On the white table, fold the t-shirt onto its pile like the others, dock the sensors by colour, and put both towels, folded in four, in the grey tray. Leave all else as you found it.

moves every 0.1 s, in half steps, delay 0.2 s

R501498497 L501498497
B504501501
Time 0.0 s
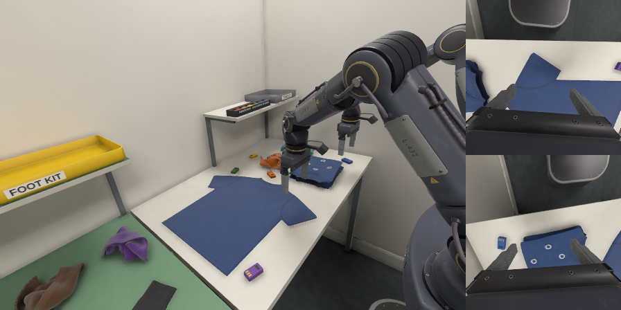C524 R622600471500600500427500432110e667500422 L548601411500600500427500432110e564504344

B515505504
B529510508
B542515511
B551519513
B556521514
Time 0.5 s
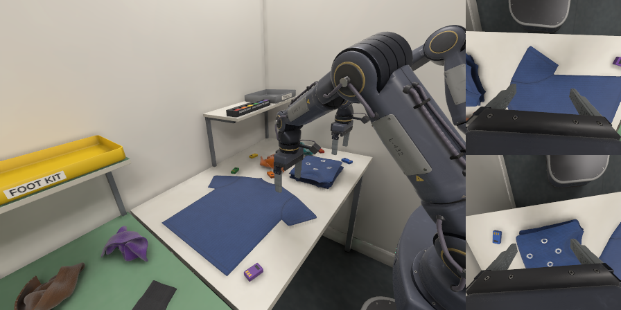C524 R610600476500600500428500430110e656500428 L537601414500600500428500430110e554504348

R499498498 B557520515
L501498497 B552518514
B543515511
B532512508
B517506504
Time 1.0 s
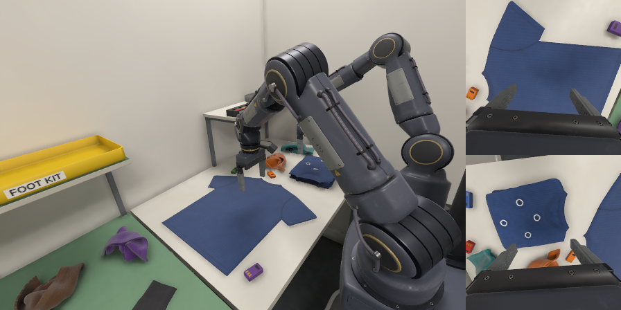C524 R576600487500600500432500427110e625500441 L507601421500600500432500427110e528504356

hold
hold
hold
hold
hold
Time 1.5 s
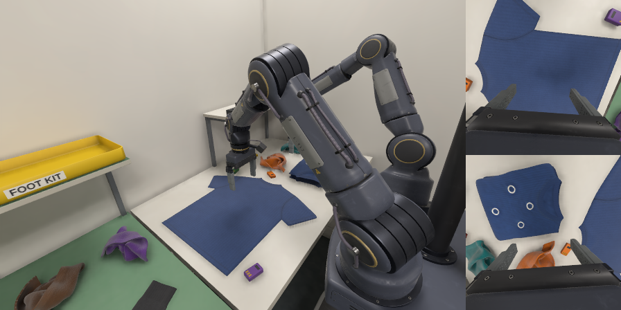C524 R572600488500600500432500426110e621500442 L503601422500600500432500426110e524504357

hold
hold
R499498485 L498498488
R498498471500500500492 L495500476500500500492
R492500445 L490500457
R489500425500500500485 L487502441500500500484
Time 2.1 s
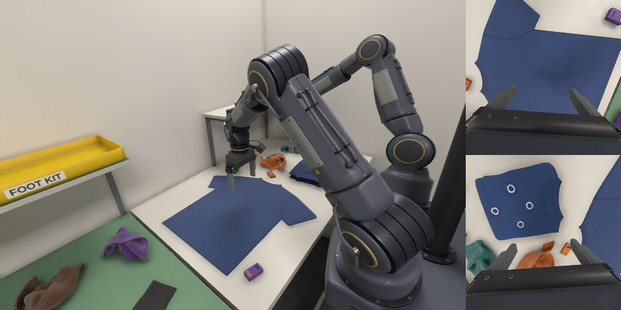C524 R571600487500600500432500426110e621500442 L502601421500600500432500426110e523503356

R486504405 L483504425
R486506399500500500477 L483508419500500500477
R486510394 L481512415
R488512398500500500492 L482516417500498500492
R486518400 L483520421
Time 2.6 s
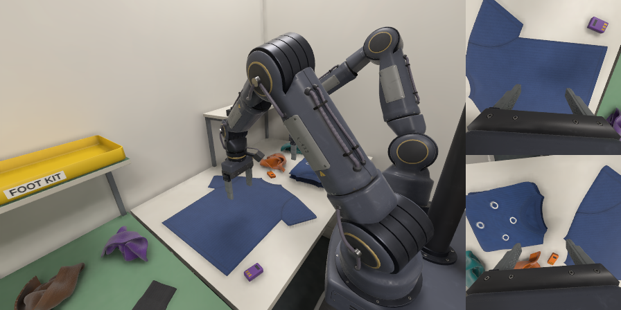C524 R568602466500600500432500426087e622495434 L498603404500600500432500426087e522499343

R487520407500500500493 L484520427500500500492
R488522411 L484522429
R489522412500498500492 L485526431500500500492
R488526417 L488528434
R489528419498500501492 L487530437500500500492
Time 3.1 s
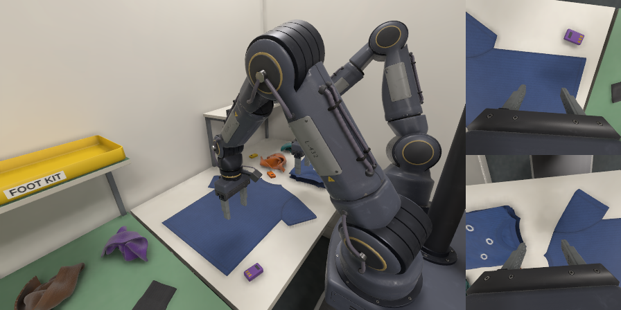C524 R565607441500600500432501426066e619493429 L494608385500600500433500426064e521497333

R488530423 L488530440
R490532427500500500495 L490532444500500500496
R489540431 L489538447
R491550435498500501496 L489546448500498500496
R492556445 L492550456
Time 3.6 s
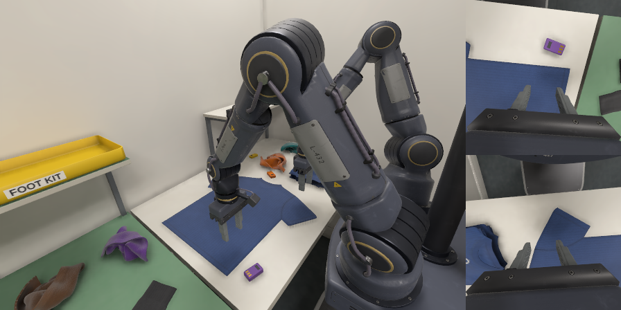C524 R561615421501600501433501426051e606494424 L490617369500600500433501426051e519498329

R495556457 L494548466499500503500
R497544469 L497536475
R499528481501500502500 L499522485
R501512491 L500510494500500500500
hold
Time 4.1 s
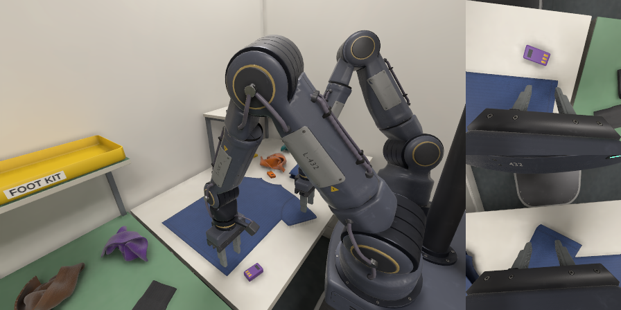C524 R559628409500600500433500426047e591499418 L488628360500600500433500426047e513502330

hold
hold
R502500499
hold
L504496499
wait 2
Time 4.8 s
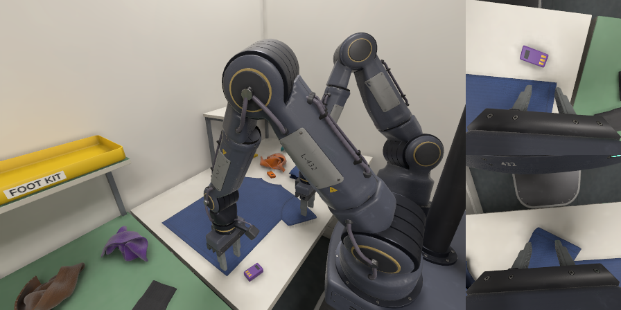C524 R559629409500600500433500426047e590499418 L488629360500600500433500426047e513502331

hold
R502504499 L503504501
R501508497 L503508501
R500514496 L503514501
R500518496 L503516501
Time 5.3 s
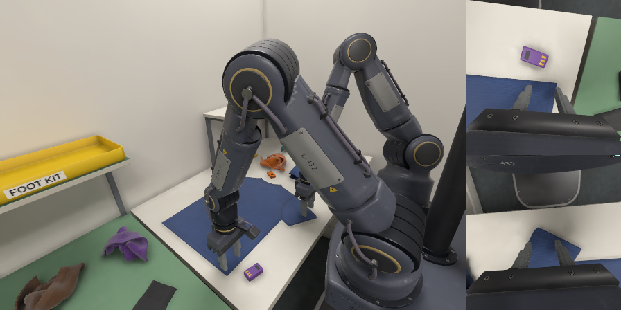C524 R559630408500600500433500426047e589499418 L489630360500600500433500426047e512502331

R500520496 L503520501
R502520495 L503520501
R502516495 L503516501
R503512497500498500497 L503510501
L503504501500500500497
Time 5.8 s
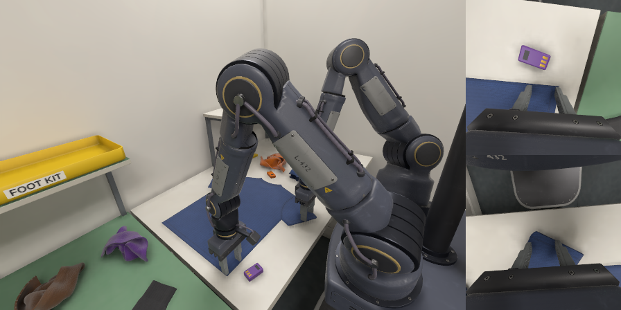C524 R559635407500600500433500426047e584502416 L489635360500600500433500426047e510505335

L503504501500500500508
R502506499500500500496
hold
R502506499501500497503
hold
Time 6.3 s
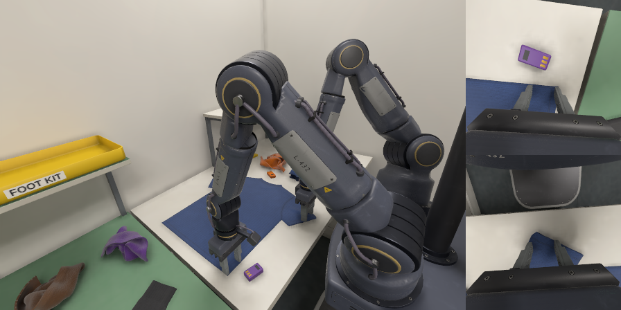C524 R559635407499600500433499426043e584502416 L489635360500600500433500426044e510505335

hold
R504506500500500500500
hold
hold
R502506499502500499490 L503504501500500500493
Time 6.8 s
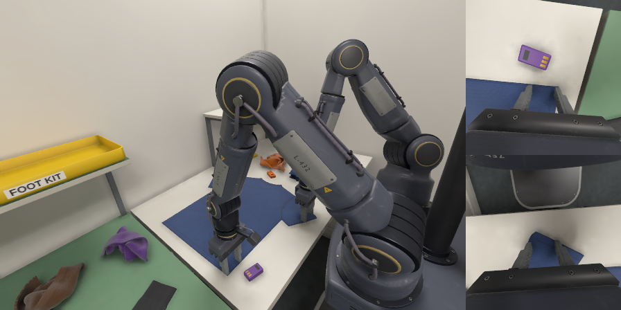C524 R559635407500600500433499426046e584502416 L489635360500600500433500426045e510505335

R502506499502500499490
R502506499500500500490
hold
hold
R504506500501500497504 L502504499
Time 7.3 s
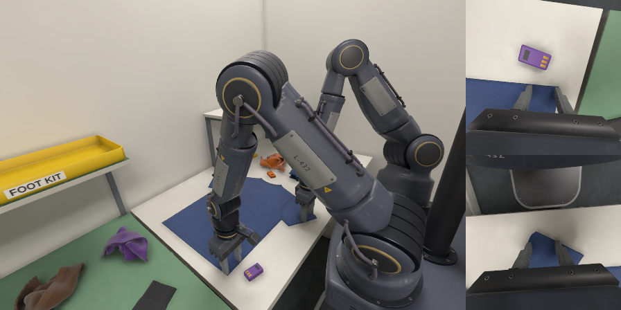C524 R559635407499600500433499426037e584502416 L489635361500600500433500426038e510505335

R504506500501500497497 L502504499500500500494
hold
hold
hold
hold
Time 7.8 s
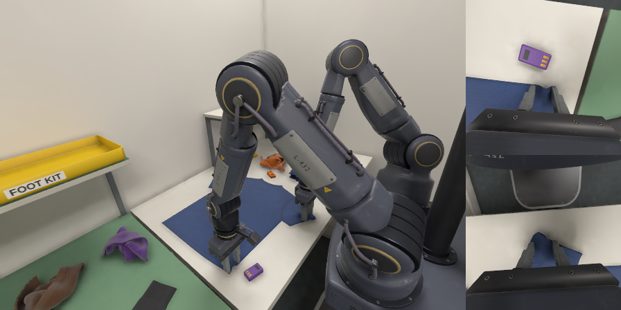C524 R559635407500600500433500426040e584502416 L489635361499600500433500426032e510505335

hold
R504506500500500500493 L502504499499500498494
hold
hold
hold
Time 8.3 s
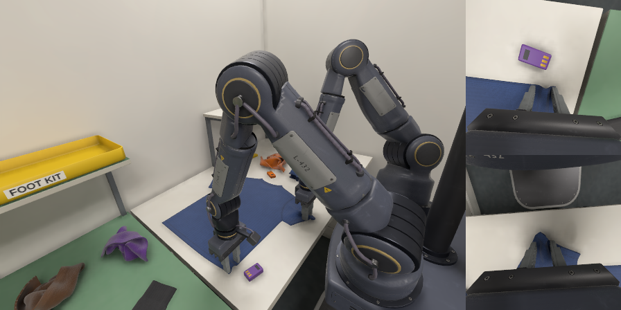C524 R559635407499600499433499426027e584502416 L489635361500600500433500426032e509505335

hold
hold
R504506500502500499494 L504504499500500500494
hold
hold
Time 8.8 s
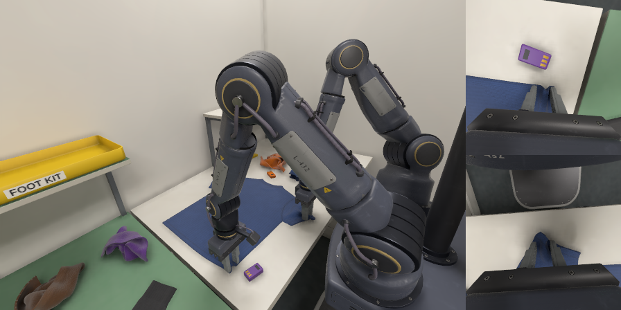C524 R559635407499600500433499426027e584502416 L489635361500600500433500426021e509505335

hold
R504506500499500498494 L504504499500500500494
hold
R504506500501500497494 L502504499500500500494
R504506500502500499500
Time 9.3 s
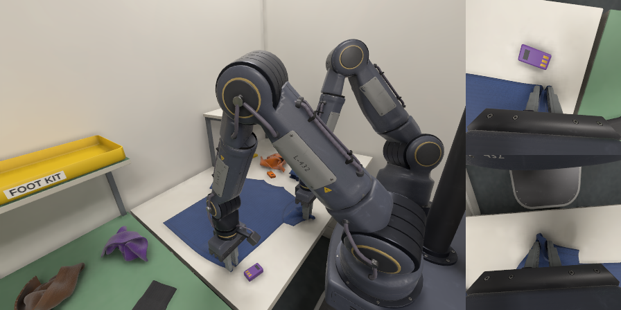C524 R559635407499600499433499426016e584502416 L489635361499600500433500426015e510505335

R504506500502500499497 L502504499499500498497
hold
R504508500499500498503
R504508500500500500495
hold
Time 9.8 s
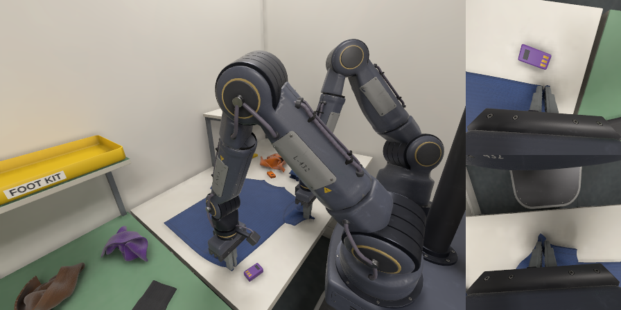C524 R559635407500600500433500426005e584502416 L489635361500600500433500426005e509505335

hold
hold
hold
hold
hold
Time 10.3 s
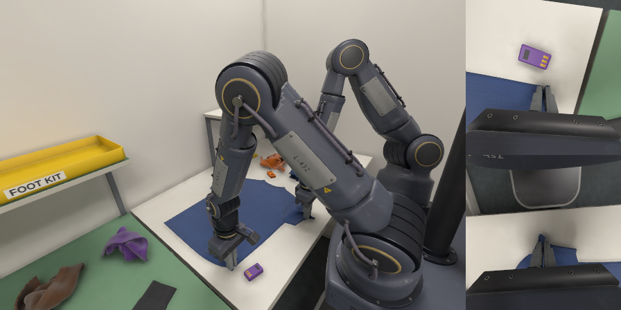C524 R559635407499600500433499426004e584502415 L489635361500600500433500426005e509505335

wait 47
R503500501 L502502499500502500500
R501490502499502498500 L503496501
R496474501499502496500 L503486501499502498500
R492456501499502496500 L503476503497502497500
R485446506497504497500 L500468506496504495500
R482444509497504497500 L497468510496504495500
R475444514497504497500 L495468510493504494500
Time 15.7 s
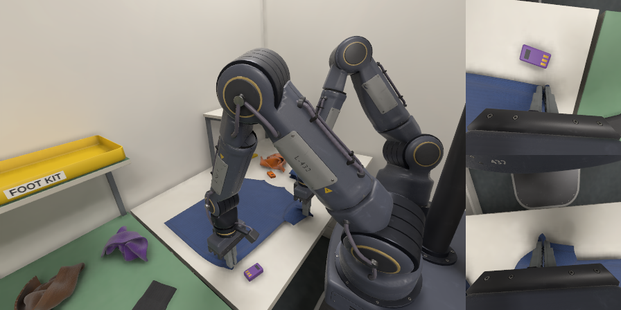C524 R558629407502600499432500427003e591499419 L489632361502600498432500427005e511504333

R472448517497502497500 L493472511491502493500
R468450523496500495500 L490474514490500491500
R463454527494500496500 L489478517490500491500
R459462532494500496500 L487480518490500491500
R458470535494500496500 L487482518490500491500
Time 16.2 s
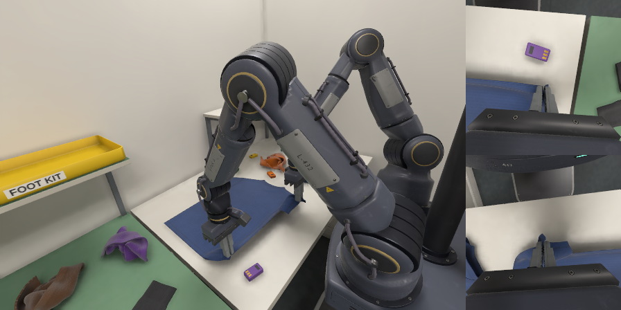C524 R550615412505600496430500428003e598497424 L486624364509599492431500428005e511503333

R456476538495500493500 L485488518489500489500
R456482538495500493500 L485492518489500489500
R453486541493500494500 L485494516490500491500
R454490543493500494500 L485494518490500491500
R454494543493500494500 L485496518490500491500
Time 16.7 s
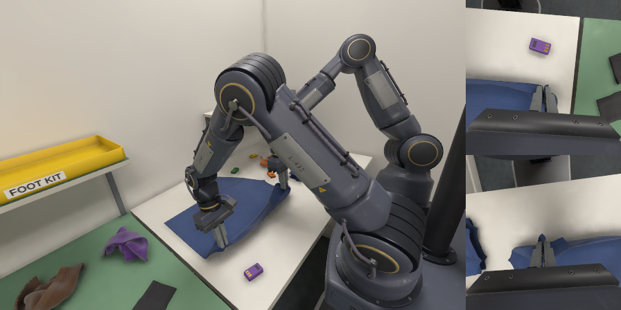C524 R538608421510599490430500429003e593502429 L482621369518597483430500428005e508508339

R455496540493500494500 L485496518490500491500
R456504542493500494500 L485498516490500491500
R460512541493500494500 L485498518492500490500
R462522542494500496500 L484502519491500488500
R460528543494500496500 L482506520489500489500
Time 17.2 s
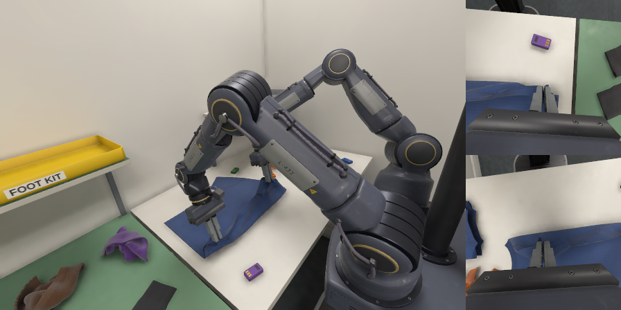C524 R526608432516597484430500429003e583512434 L478620374526593474430500428005e503515346

R460536541496500495500 L482514520490500491500
R463538537496500495500 L482516520490500491500
R466538536496500495500 L483518517490500491500
R468540533497500497500 L485518516490500491500
R469542531497500497500 L485520516493500492500
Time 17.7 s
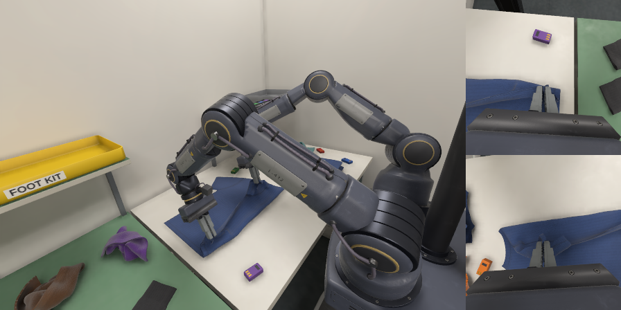C524 R515617443522595479430500429003e571528439 L472624379535587466430500428005e498527355

R473546529 L486522514493500494500
R477546525497500499500 L488522513494500496500
R482542520 L491520510497500497500
R488530513 L494514507497500497500
R492518507500500500500 L499508503
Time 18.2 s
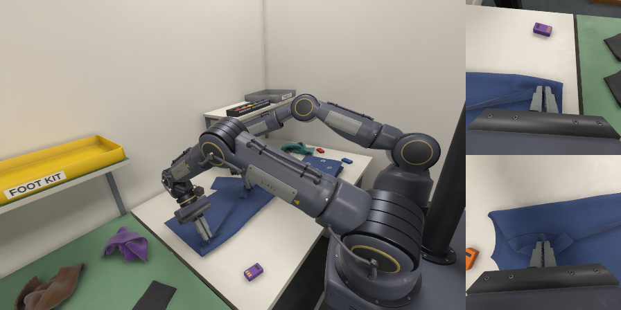C524 R508627450524594476430500429003e563545440 L469629383540583461430500428005e494539361

L501504502
hold
R502498499
hold
hold
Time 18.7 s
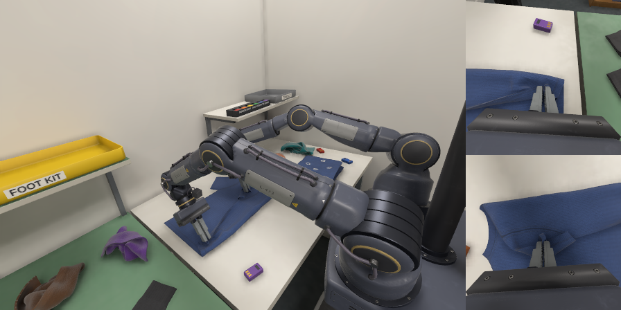C524 R506631452524594476430500429003e562549440 L468631384541582460430500428005e494541362

R505492496499498498500 L504496499
R510484492497498499500 L507492495499500498500
R517470487496500495500 L510484492497500497500
R525458480493502494500 L514478486496500495500
R533448473491500493500 L518474485494500496500
R539446468490500491500 L519474482493500494500
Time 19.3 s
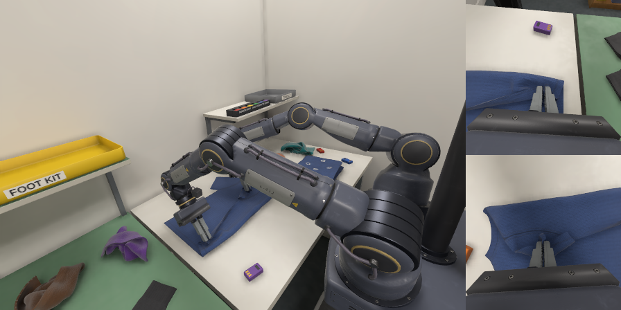C524 R508627450527593474430500428003e563545440 L469629383542581459430500428005e494539361

R542448465489500489500 L523476481493500494500
R544452462489500489500 L521478477493500492500
R547454459489500489500e526464507 L525482476493500492500
R550456458489500489500 L527484475493500492500
R552464457489500489500 L527486475493500492500
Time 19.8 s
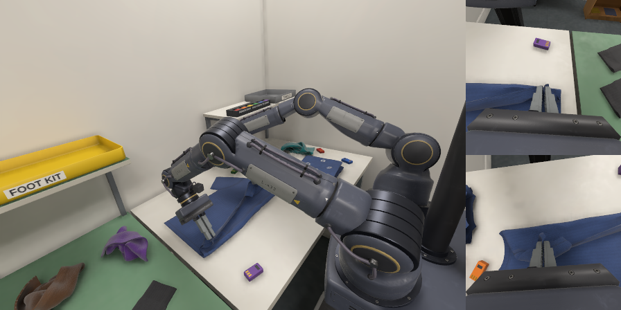C524 R518614441534588467430500428003e569533441 L474623378547576454430500428005e495535359

R555472454488500490500 L529488474491500493500
R556484451489500489500 L526492473491500493500
R555492454490500491500 L527496475493500492500
R550498458491500493500 L524504478493500492500
R544500464493500492500 L521506482493500494500
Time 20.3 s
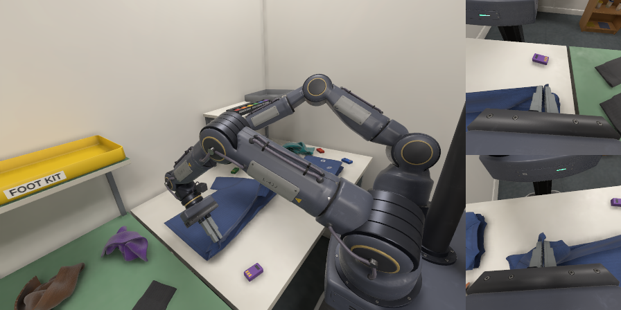C524 R532607430542581459430500429003e577524441 L481621371552569449430500428005e496532358

R533500473 L514506486494500496500
R521500482497500497500 L509504490
R507498495 L505502496499500498500
R495500508 L499500503499500498500
R484502519497500499500 L495498508
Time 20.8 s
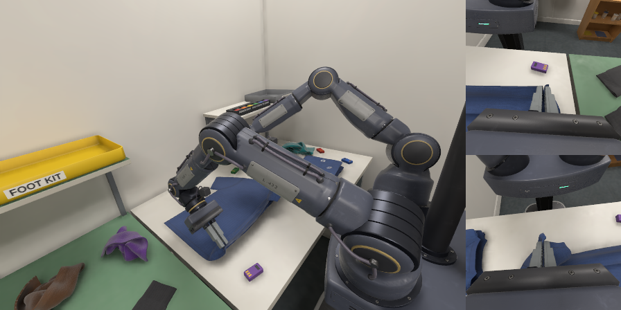C524 R540607422546577455430500429003e579521441 L484622367555564447430500428005e496533358

R474506527 L492498512497500497500
R468512533 L490498512497500497500
R463516537499500498500 L488500513496500495500
R465518537 L486498514496500495500
R465520537497498499500 L486500514494500496500
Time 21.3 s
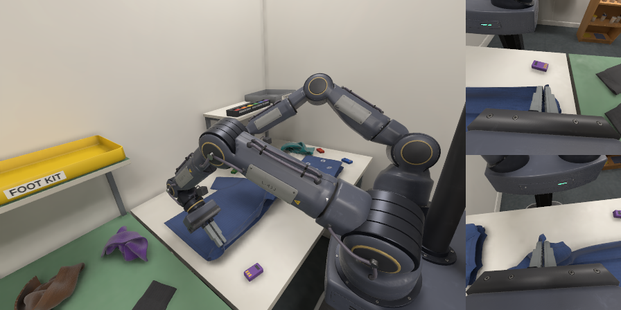C524 R534609429547576454430500429003e573529443 L482622370557562445431500428005e494538360

R468524533 L488500513
R470528533499500498500 L490502512497500497500
R471534530 L488504513
R472538528 L488508513497500497500
R475538524 L489508511e507536530
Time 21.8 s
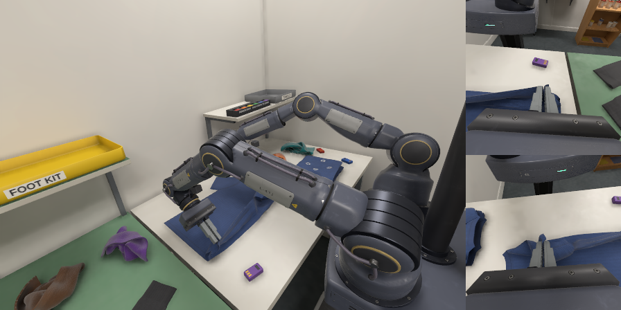C524 R524616438548574453430500428003e565545443 L478623374559558443431500428005e493546364

R480534520501500502500 L493508509e520528542
R489526515 L495504508e524520540
R495518508 L496500506501502502500e516514526
L499498503e507510514
R502502499 Le502508506
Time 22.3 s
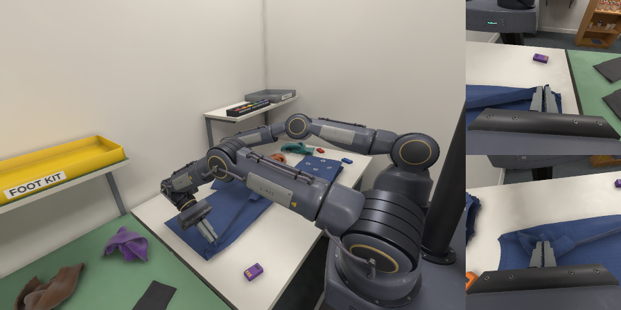C524 R518624444548574453430500428003e560560441 L475625376559556443431500428005e497552372

hold
hold
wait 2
R506498498 L505502496499500498500
L505504496
L505502496
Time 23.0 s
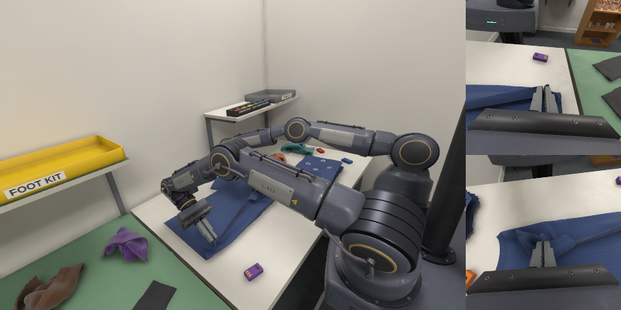C524 R518625444548574453430500428003e560561441 L475625377559557442430500429005e497552372

R504498499
hold
hold
R505492496501500502500 L504498499501500502500
R510484492503500503500 L505496496504500505500
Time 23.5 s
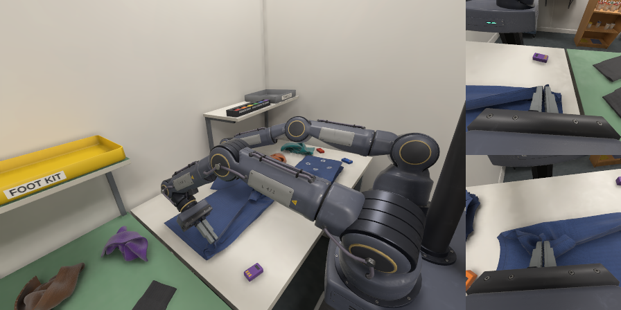C524 R518625444548574453430500428003e560560441 L476625376559556442430500429005e497552372

R518468485507500506500 L506492493508500510500
R524458478509500507500 L509488490511500513500
R530448472511500511500 L511488489514500516500
R534450466511500513500 L512488487517500517500
R540456464511500513500 L514490486520500518500
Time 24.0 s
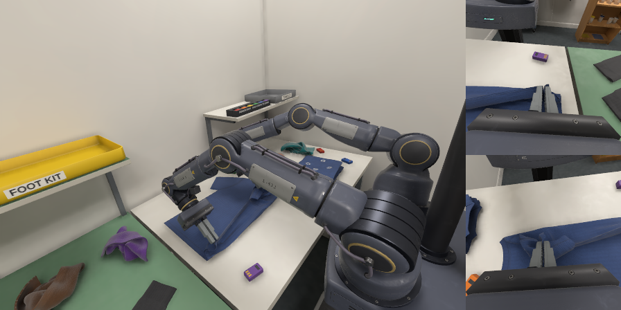C524 R522618440545578457430501428003e567541443 L477624375555563446430500429005e499541370

R541468461511500513500 L514492486520500518500
R541484461513500512500 L514496486517500517500e525442480
R543494461514500514500 L513498484518500519500
R546502457514500516500 L513500484518500519500
R549504454514500516500 L513502484518500519500
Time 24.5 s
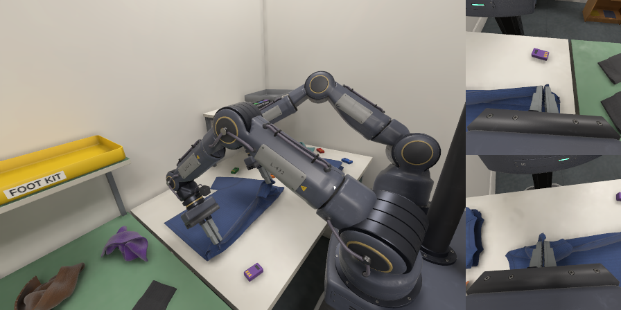C524 R531611431535588466430500429003e580518439 L480623371544579457430500429005e505523363

R551508453516500515500 L515504484517500517500
R551508453517500517500 L515504484518500519500
R550510456517500517500 L515504484518500519500
R549512458514500516500 L517506483518500519500
R543516461514500514500 L516508481517500517500
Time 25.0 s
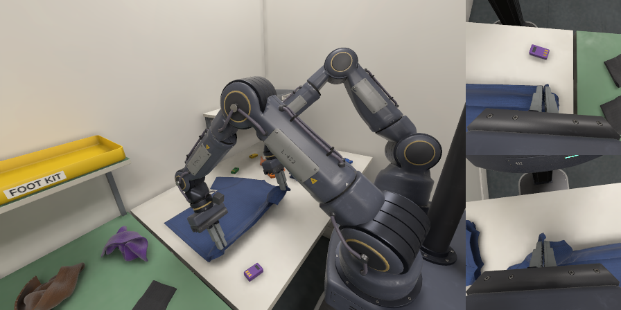C524 R544613419521596479430500429003e592504432 L483624367529591471430500428005e511511355

R540522464513500512500 L515508482517500517500
R540534464513500512500 L515510482520500518500
R540546464513500512500 L516512481520500518500
R535554468511500513500 L518518478518500519500
R531556474511498513500 L516526479517500517500
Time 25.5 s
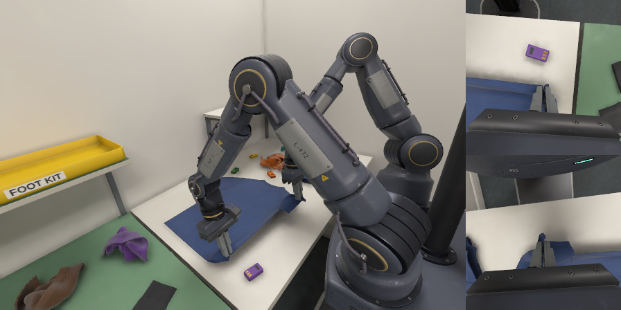C524 R554619410509599492430500429003e595498424 L487627363514598487430500428005e516503345

R525554480511498511500 L513530482514500516500
R516546486507500506500 L507528489511500513500
R510534492503502503500 L504524492507500508500
R506522498 L503518497
R504510499 L501508497
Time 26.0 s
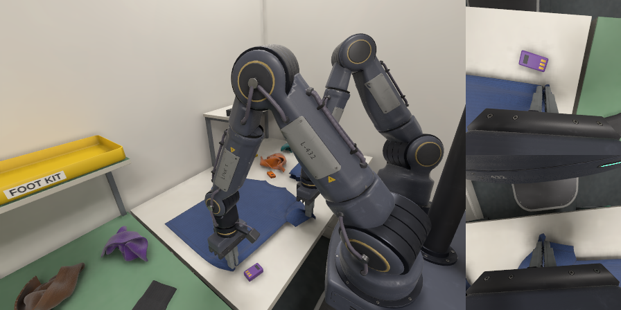C524 R560633404501600500430500428003e585501413 L490634359501600499430500428005e515503342

hold
hold
hold
R503502501500500500510 L501502497500500500506
R503502501500500500520 L499502496500500500518
L498502494
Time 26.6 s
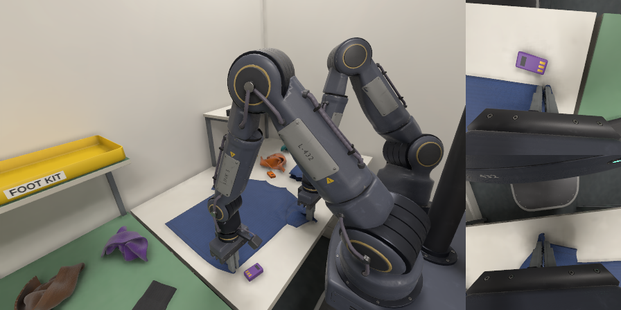C524 R561635404500600500430500429003e583502412 L490635358500600500430500429005e514503342

R504500500500500500531 L496502495498498501529
L496502495
R503502501500500500524 L499502496500500500524
L499502496
R503498501 L499500496
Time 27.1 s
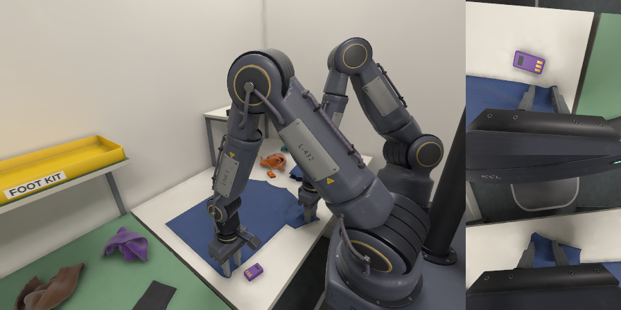C524 R561635404500600500430500429046e584502412 L489635358499600500430500428045e514504342

R503488501500500500497 L499490496
R502478499500498500500 L499480496499500498497
R502472499500492500496 L499472496500506500500
R502474499500484500500 L497472499500516500500
R502482499500476500500 L497480499500526500500
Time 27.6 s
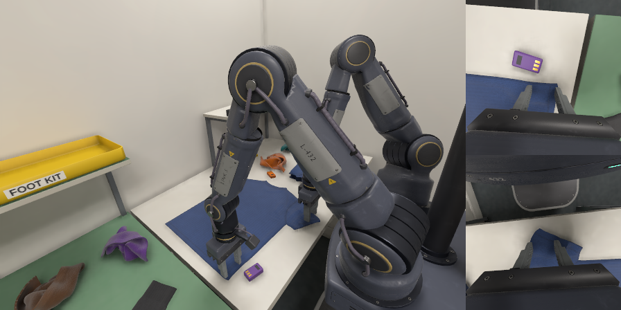C524 R561631404500600500432500427043e588499413 L488632357500600500429500429045e516502339

R500490500500468500500 L497488499500532500500
R500494500500462500500e507502525 L497494499500536500500
R503494501500462500500 L497494499498538501500
R502494499500462500500 L500494500500538500500
R502494499500462500500 L500494500500538500500
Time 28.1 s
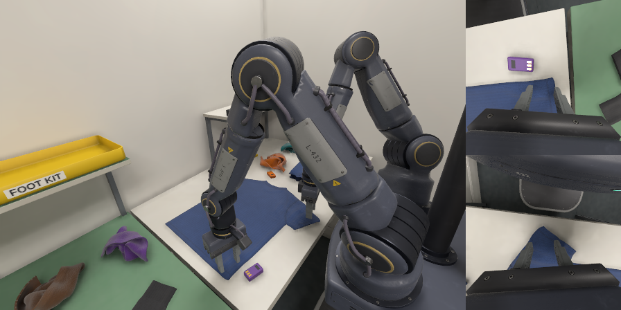C524 R561628404500600500455500411043e591499418 L487629357500600500412500453043e516500335

R500494500500462500500 L497494499500538500500
R501496502500462500500 L498494501500538500500
R502498499500462500500 L500496500500538500500
R502498499500462500500 L499496498500538500497
R502496499500462500500 L499496498501538502500
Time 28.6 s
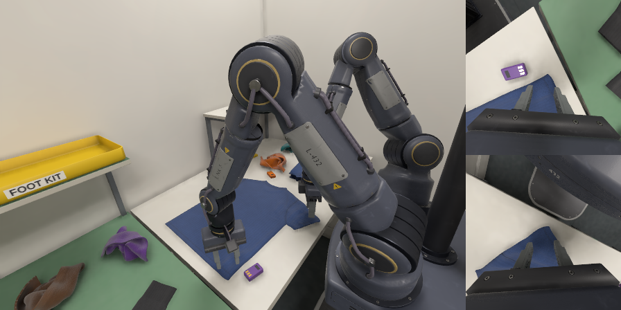C524 R561627404500600500488500401043e592499422 L486628357500600500401500485043e515501331

R501496502500462500497 L500496500501538502500
R501498502500462500500 L500496500500538500500
R500498500500462500500 L500498500500538500500
R502498499500464500500 L500498500500536500500
R502498499500462500500 L502498499500538500500
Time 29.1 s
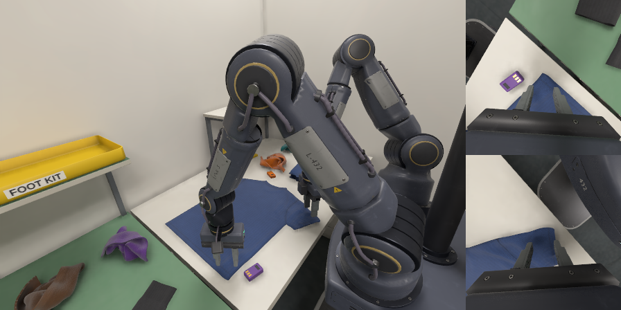C524 R561627405500600500522500402040e593500426 L486627356500600500402500519040e514501328

R501498502500462500500 L500498500500538500500
R500498500501462502500 L502498499500538500500
R500500500501462502500 L502498499500538500500
R502500499500464500500 L502498499500536500500
R501500502500466500500 L500498500500534500500
